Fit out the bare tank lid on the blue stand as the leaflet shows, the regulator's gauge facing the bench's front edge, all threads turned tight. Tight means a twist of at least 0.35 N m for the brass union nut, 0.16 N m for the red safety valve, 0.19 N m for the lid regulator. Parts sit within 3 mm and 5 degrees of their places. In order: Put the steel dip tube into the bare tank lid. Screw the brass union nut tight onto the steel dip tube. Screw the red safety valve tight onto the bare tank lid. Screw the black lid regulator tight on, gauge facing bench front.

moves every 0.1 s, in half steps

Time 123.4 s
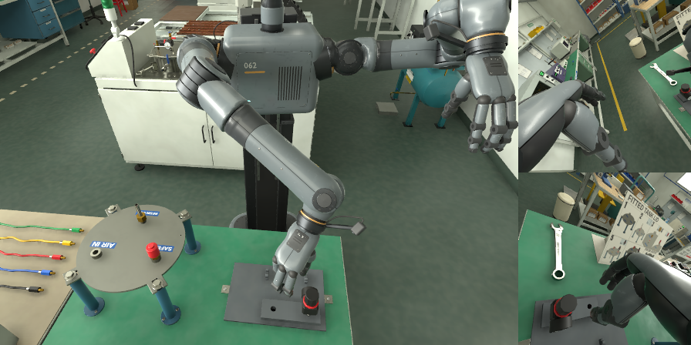C540 R517658343498600501436499423043t517517624i526576625m506576624r487540566e467567404 L597581378500600501496499600096t517513622i529394623m506393625r482393621e635576472

R541516491500434497500
R537514493500440497500
R531512493499448499500
R521508495499462499500
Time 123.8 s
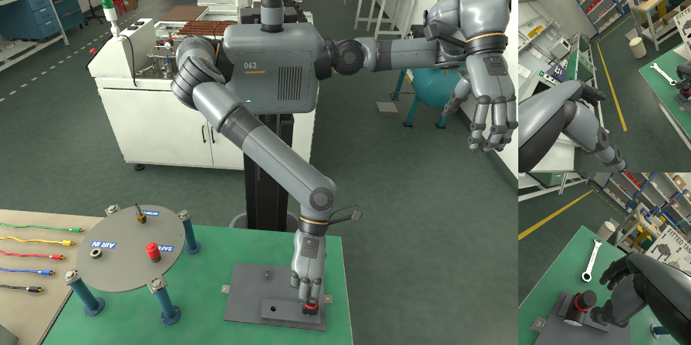C540 R525661341499600500477500403043t517517624i526576625m506576624r487540566e464567403 L597581378500600501496499600096t517513622i529394623m506393625r482393621e635576472

R514504497500476497500
R507502498501488499500
hold
R500500500
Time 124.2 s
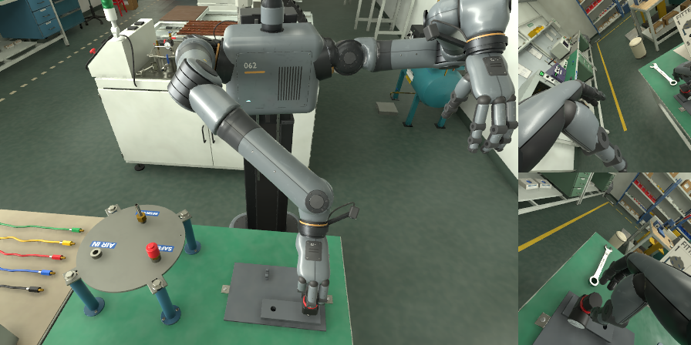C540 R527662341499600501489501401043t517517624i526576625m506576624r487540566e463567403 L597581378500600501496499600096t517513622i529394623m506393625r482393621e635576472

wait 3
R500500500
hold
R501500499
hold
hold
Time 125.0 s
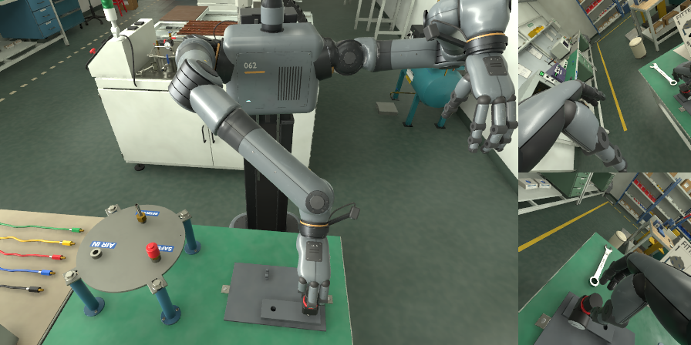C540 R528662341499600501489501401043t517517624i526576625m506576624r487540566e463568403 L597581378500600501496499600096t517513622i529394623m506393625r482393621e635576472

R499512501
R500526500
R500536500500498500500
R500538500
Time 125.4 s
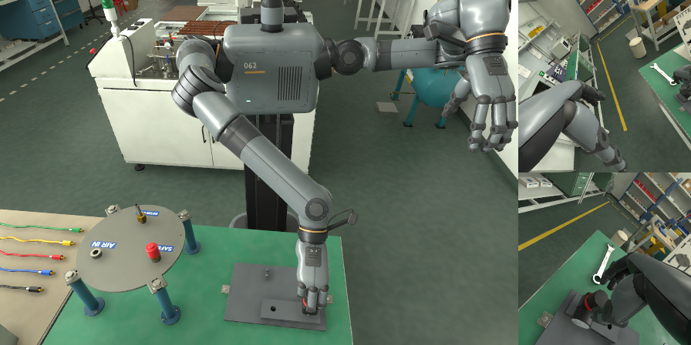C540 R528668341499600501489501401043t517517624i526576625m506576624r487540566e464571403 L597581378500600501496499600096t517513622i529394623m506393625r482393621e635576472

R500532500
R500520500
R500508500
hold
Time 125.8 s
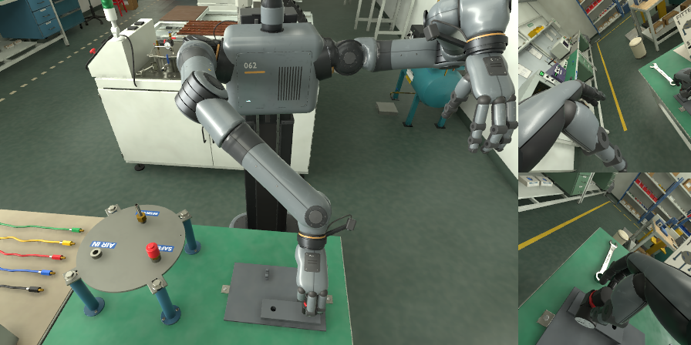C540 R528672341499600501489501401043t517517624i526576625m506576624r487540566e466574403 L597581378500600501496499600096t517513622i529394623m506393625r482393621e635576472

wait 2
R500500500t500505500i500495500m500495500
hold
Ri500495500
Rt500504500i500495500m500495500
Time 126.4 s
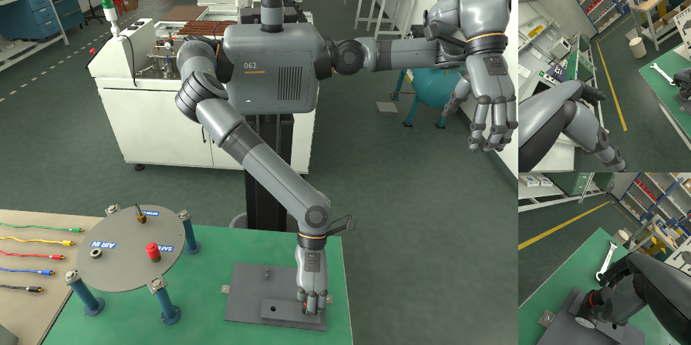C540 R528672341499600501489501401034t517521624i526571625m506572624r487540566e466574403 L597581378500600501496499600096t517513622i529394623m506393625r482393621e635576472

Rt499504500i500495500
Rt499504500i500495500m500495500
Rt500505500i500495500m500495500
Rt500499500i500495500m500501500
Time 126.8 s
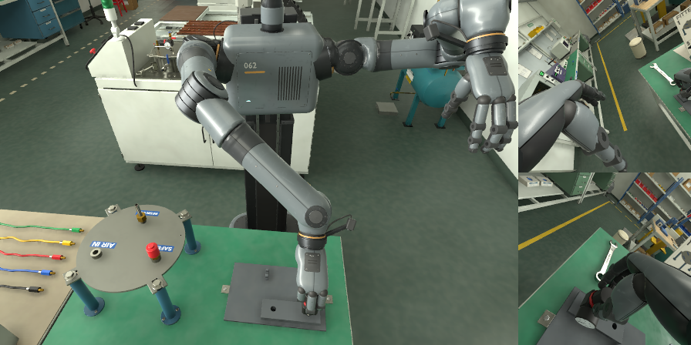C540 R528672341499600501489501401026t517524624i525566625m506568625r487540566e466574403 L597581378500600501496499600096t517513622i529394623m506393625r482393621e635576472

Rt501507498i500498499m500498499
Rt502518495i500494498m500493497r500500498
Rt502523493i499492497m500490496r500500497
Rt502520494
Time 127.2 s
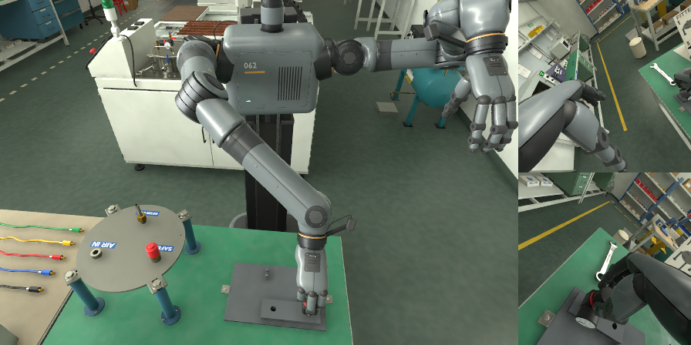C540 R528672341499600501489501401024t517526623i525565625m506568624r487540565e466574403 L597581378500600501496499600096t517513622i529394623m506393625r482393621e635576472

Ri499490497m500490497r500500497
Rr500500497
hold
Rt501519495r500500497
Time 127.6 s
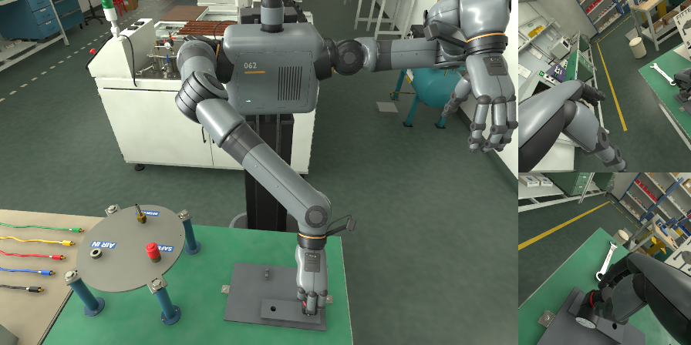C540 R528672341499600501489501401023t517527623i525565624m506568624r487540561e466574403 L597581378500600501496499600096t517513622i529394623m506393625r482393621e635576472

hold
R499496501
R499488501t502519495r500501498
R493476502
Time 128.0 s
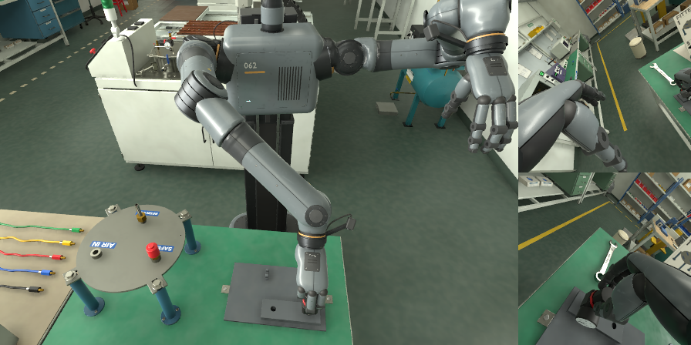C540 R528671341499600501490501401023t516526623i525565624m506568625r487541559e465573403 L597581378500600501496499600096t517513622i529394623m506393625r482393621e635576472

R482462502500498500500
R465448506m500489496r500501499
R445440509t503522494i499489497m500488496
R430438511500500500500t503525492i499488496m500487495r500501499
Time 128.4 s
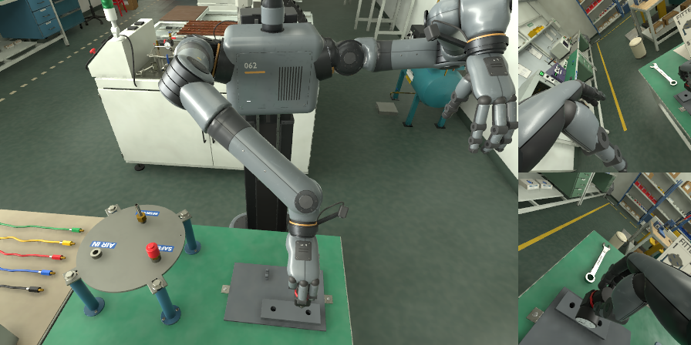C540 R520661342499600500490500400023t516526623i525565624m506568625r487542557e457564403 L597581378500600501496499600096t517513622i529394623m506393625r482393621e635576472

R420438513t503527491i499487496m500485494
R416438514e423438524
R414438516e422442531
R414438516e419450537
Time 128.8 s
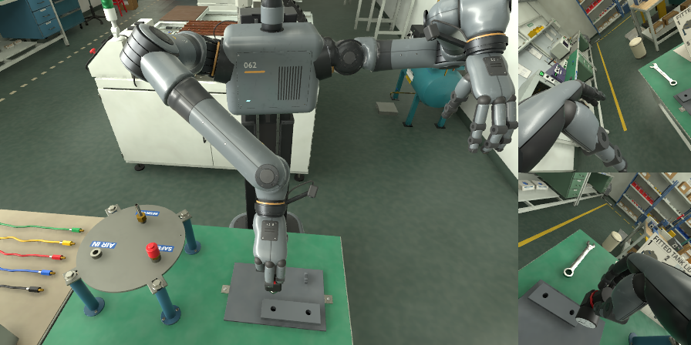C540 R502647345500600500490500400023t516527623i525565624m506567625r486543557e440551408 L597581378500600501496499600096t517513622i529394623m506393625r482393621e635576472

R414438516e419458543
R413438515e421462550
R414438513
R414438513
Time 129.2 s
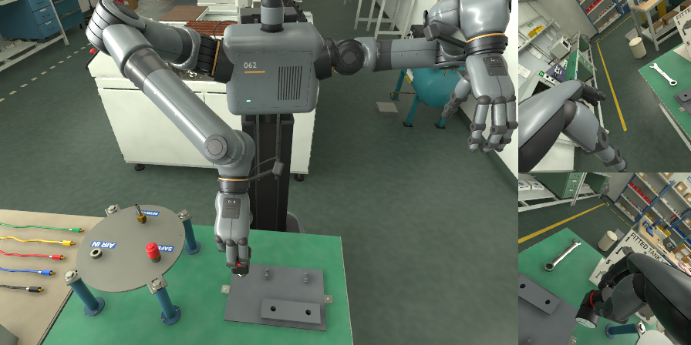C540 R484634348500600500490500400023t516527623i525565624m506567625r486543557e422543418 L597581378500600501496499600096t517513622i529394623m506393625r482393621e635576472

R413438515
R413440515
R413444515
R410452515
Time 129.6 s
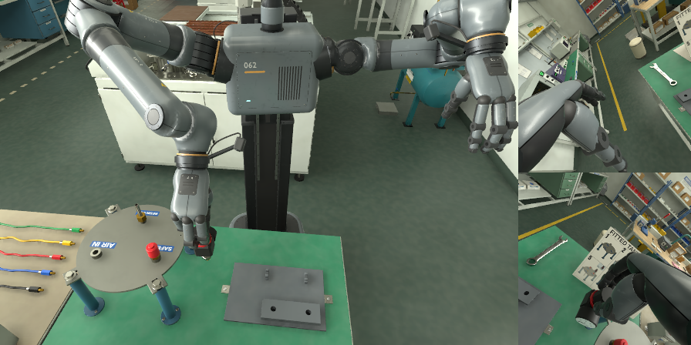C540 R465621351499600500490500400023t516527623i525565624m506567625r486543557e406541433 L597581378500600501496499600096t517513622i529394623m506393625r482393621e635576472

R406464516e442510569
R402476518e446518570
R402486518e450526568
R399492518e454532567
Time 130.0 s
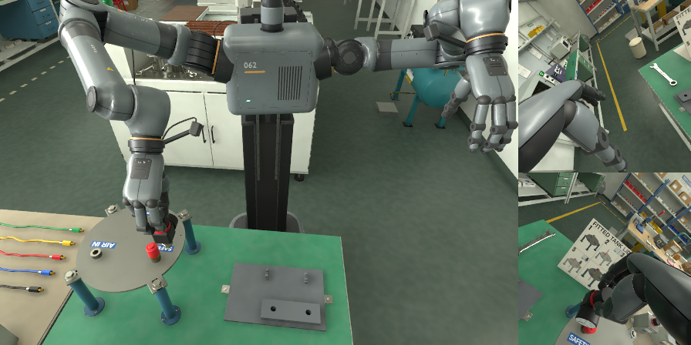C540 R444615354499600501490501400023t516527623i525565624m506567625r486543557e394545448 L597581378500600501496499600096t517513622i529394623m506393625r482393621e635576472

R397494517e461534565
R396496518e468534563
R397494517500500500500
R400494516
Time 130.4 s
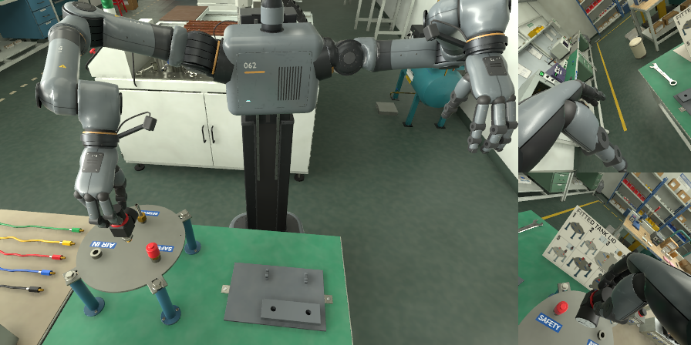C540 R421614358500600501491501400023t516527623i525565624m506567625r486543557e386553462 L597581378500600501496499600096t517513622i529394623m506393625r482393621e635576472

R402496518
R411504516
R428516513
R451532509
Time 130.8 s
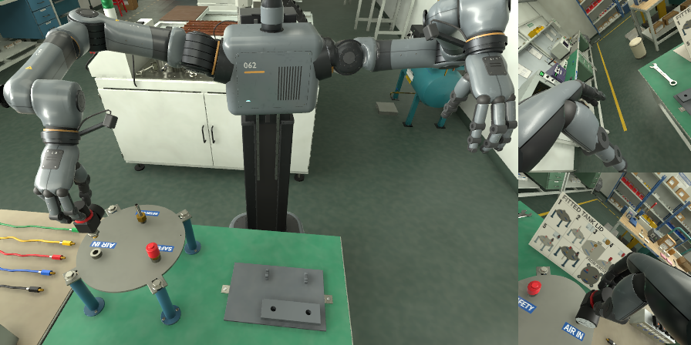C540 R402616361500600501491501400023t516527623i525565624m506567625r486543557e384558471 L597581378500600501496499600096t517513622i529394623m506393625r482393621e635576472

R470546505
R485550502
R493548502
R496538502
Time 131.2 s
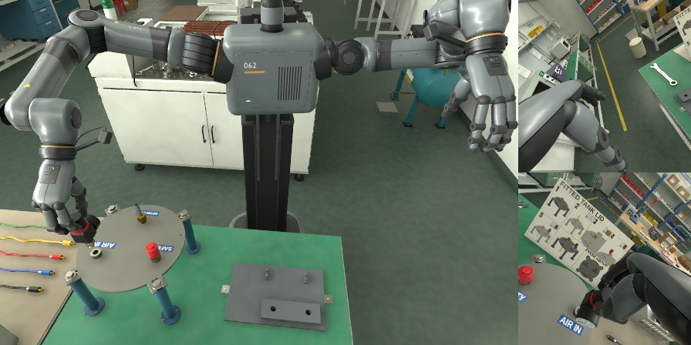C540 R397626362500600501491501400023t516527623i525564624m506567625r486543557e384559471 L597581378500600501496499600096t517513622i529394623m506393625r482393621e635576472

R499526501
R499514501
hold
hold
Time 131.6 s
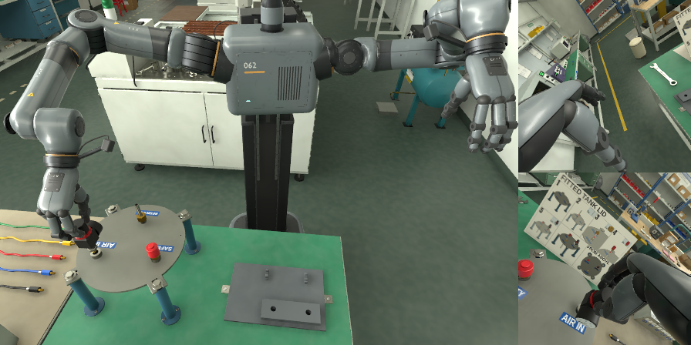C540 R397630362500600501491501400023t516527623i525564624m506567625r486543557e384559470 L597581378500600501496499600096t517513622i529394623m506393625r482393621e635576472

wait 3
R503498500t504527491
hold
R501498501
hold
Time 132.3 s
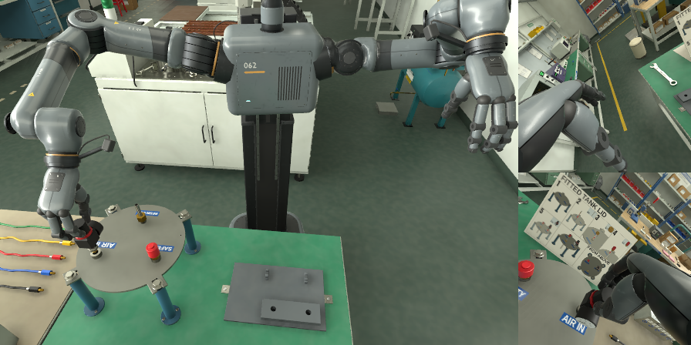C540 R397630362500600501491501400023t517527623i525565624m506567625r486543557e384559470 L597581378500600501496499600096t517513622i529394623m506393625r482393621e635576472

hold
R500502500501502501500
R500504500501504501500
R500508500
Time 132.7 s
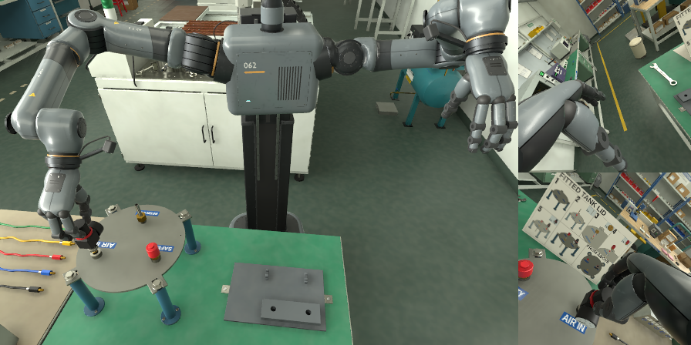C540 R397631362499600502489501401023t517527623i525565624m506567625r486543557e384559469 L597581378500600501496499600096t517513622i529394623m506393625r482393621e635576472

R500510500
R499510501
R499508501
R500506503
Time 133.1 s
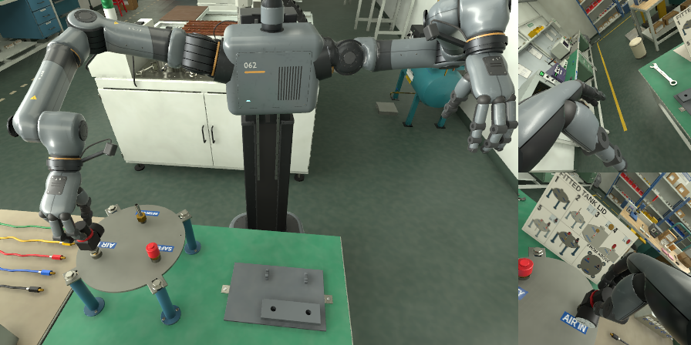C540 R397633362499600501489501401022t517527623i525564624m506567624r486543557e384559469 L597581378500600501496499600096t517513622i529394623m506393625r482393621e635576472

hold
hold
hold
R499500501
R499494501
